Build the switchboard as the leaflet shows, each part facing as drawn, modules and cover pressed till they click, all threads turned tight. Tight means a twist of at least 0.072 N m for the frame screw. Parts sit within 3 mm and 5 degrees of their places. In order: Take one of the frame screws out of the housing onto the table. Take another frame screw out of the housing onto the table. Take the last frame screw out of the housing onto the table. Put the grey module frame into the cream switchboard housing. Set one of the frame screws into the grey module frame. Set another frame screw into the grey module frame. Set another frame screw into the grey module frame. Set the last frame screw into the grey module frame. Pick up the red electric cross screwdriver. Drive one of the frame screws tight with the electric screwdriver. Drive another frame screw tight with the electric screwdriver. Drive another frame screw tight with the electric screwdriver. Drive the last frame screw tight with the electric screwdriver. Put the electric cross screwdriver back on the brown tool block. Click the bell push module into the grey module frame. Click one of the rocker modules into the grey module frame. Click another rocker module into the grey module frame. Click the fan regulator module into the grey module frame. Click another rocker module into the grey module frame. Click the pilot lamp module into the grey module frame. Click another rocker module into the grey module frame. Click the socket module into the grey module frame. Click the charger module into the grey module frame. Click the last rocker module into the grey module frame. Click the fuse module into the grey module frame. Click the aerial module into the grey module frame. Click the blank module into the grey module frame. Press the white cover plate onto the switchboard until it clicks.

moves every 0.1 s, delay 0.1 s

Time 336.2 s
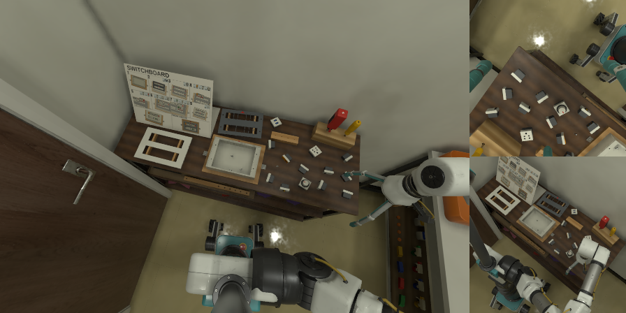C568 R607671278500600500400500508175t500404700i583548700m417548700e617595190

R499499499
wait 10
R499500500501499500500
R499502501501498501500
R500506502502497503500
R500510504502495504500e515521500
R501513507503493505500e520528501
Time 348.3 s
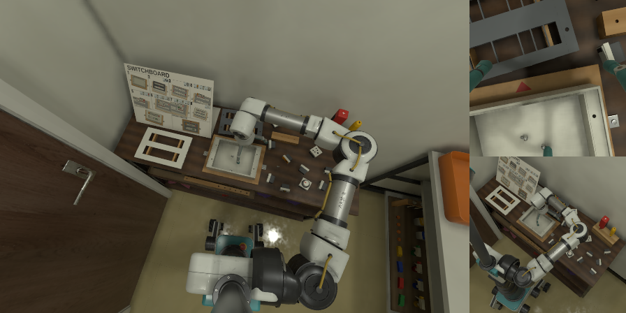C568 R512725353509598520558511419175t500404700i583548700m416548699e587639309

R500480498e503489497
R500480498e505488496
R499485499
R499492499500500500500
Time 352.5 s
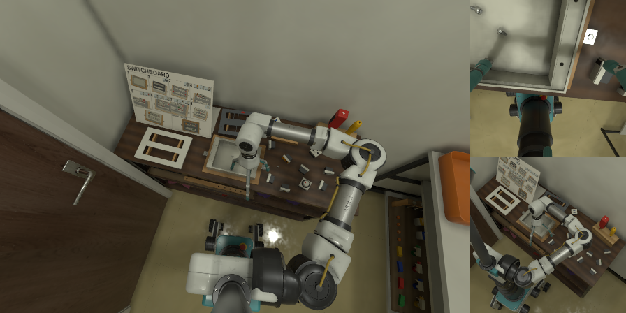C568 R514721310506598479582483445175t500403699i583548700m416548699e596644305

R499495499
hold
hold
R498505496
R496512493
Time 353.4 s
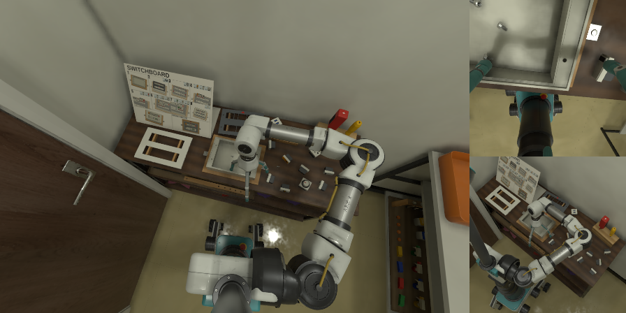C568 R513724308506598479582483445175t500403700i583548700m416548699e595645305

R499505500
R498503500
R498501502
R498500504
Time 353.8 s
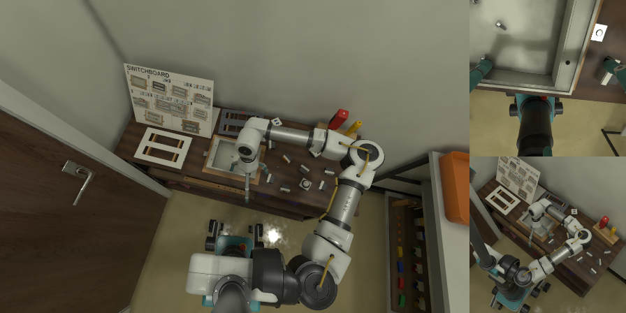C568 R513726308505598479582484445175t500403700i583548700m416548699e595645305

R499499505
R500499505
R502499505
R503499504
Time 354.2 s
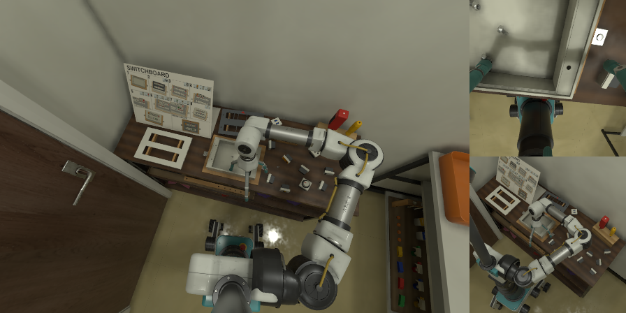C568 R513726309505598479582484446175t500403700i583548700m416548699e595646305

R502499503
R501497501
R499492500
R498486499
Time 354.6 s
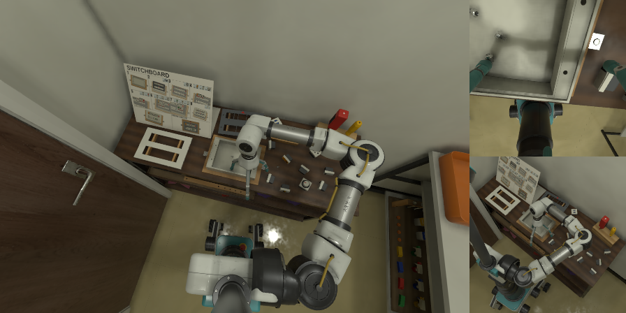C568 R514726311505598479582484445175t500403700i583548700m416548699e596646305

R497481498
R498480498
R498485499
R499492499
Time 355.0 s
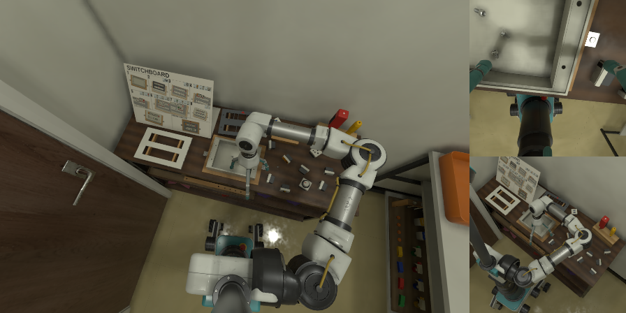C568 R514721310505598479582484445175t500403700i583548700m416548699e596643305

hold
hold
R502504500500501499500
R505510501
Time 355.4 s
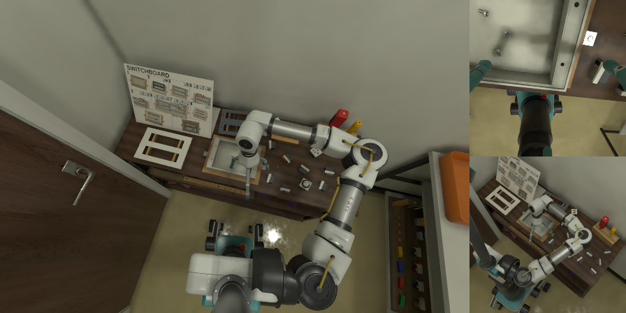C568 R514719310505598479582484445175t500403700i583548700m416548699e596642305

R505514501
R503513500
R501510500
R499507500
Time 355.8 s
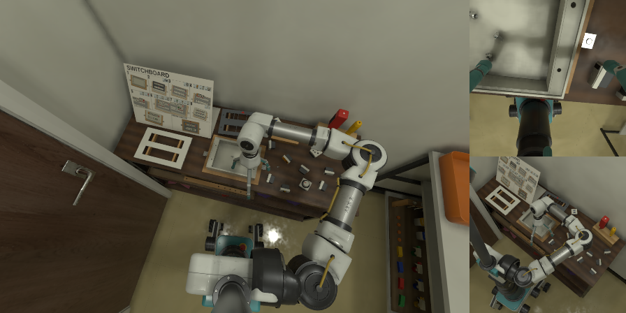C568 R515724311506597479582483445175t500403700i583548700m416548699e596644304

R499504501
R499501503
R499500506
R499499509
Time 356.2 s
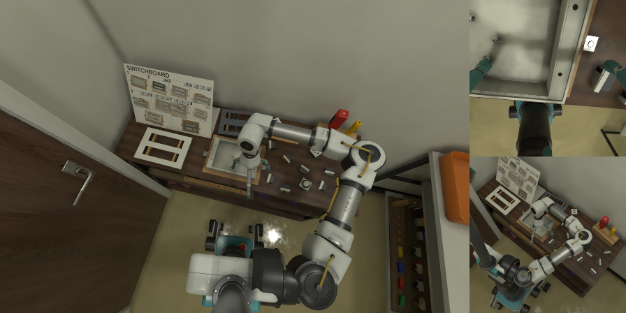C568 R516725312506598479582483445175t500403700i583548700m416548699e597646304

R499499508
R499498506
R499492501
R499486499t500501500
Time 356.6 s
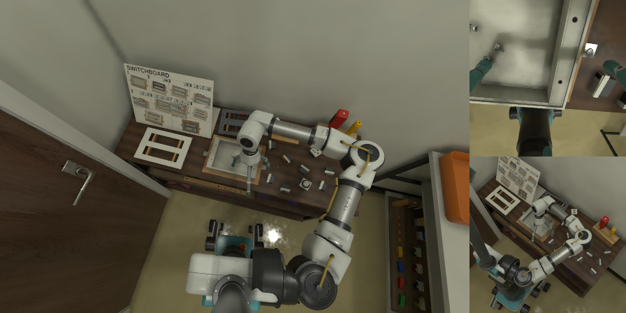C568 R516725314506597479582483445175t500403700i583548700m416548699e596646305

R498480498
R499480498
R499485499t500499500
hold
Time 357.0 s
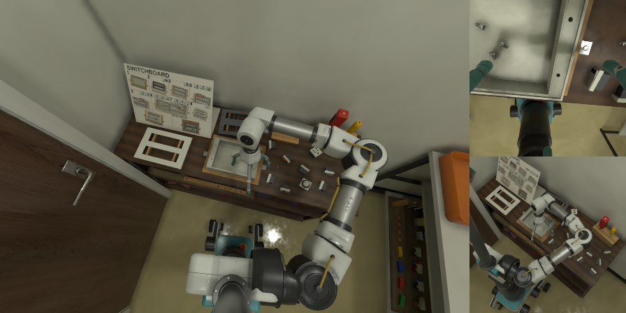C568 R515719314506598479582483445175t500404700i583548700m416548699e596643304

hold
hold
R499497499t500503500i498499500m503499500
R499495499t500509500i493496500m508496500
R499494499t500511500i490494500m511494500
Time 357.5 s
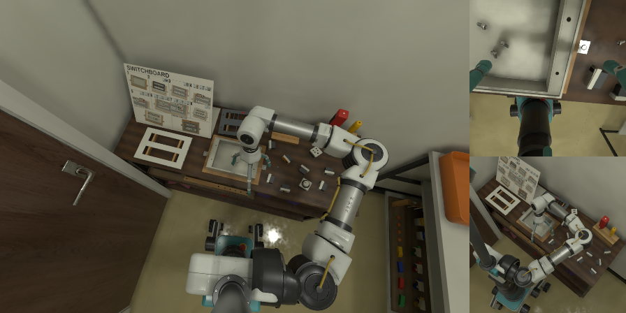C568 R515718314506598479582483445175t500404700i583548700m417547699e596642304

R499493499t500511500i490495500m510494500
R499493499t500511500i491495500m510494500
R499492499t500511500i491495500m510494500
R498492499t500511500i491494500m510494500
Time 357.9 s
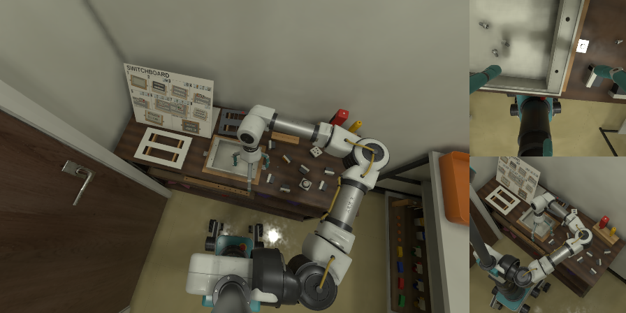C568 R515716314506598479582483445148t500420700i570540700m431540700e596642304

R498492500501502499500t500511500i491494500m510494500
R497492501501505499500t500511500i491494500m510494500e500493499
R497493501502508498500t500511500i490495500m510494500
R497494502502510498500t500511500i490495500m510494500
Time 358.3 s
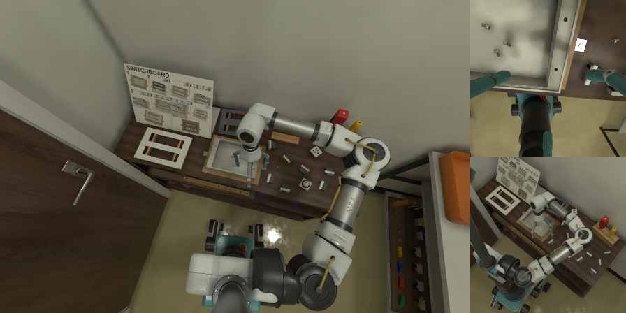C568 R515714314506598479580483443118t500435700i558533700m445532700e596640304

R497495502502512498500t500511500i490495500m510494500
R496496503502513498500t500511500i490494500m510494500
R496497503502513498500t500511500i490494500m511494495
R495498503502512498500t500512490i490494494m511494485
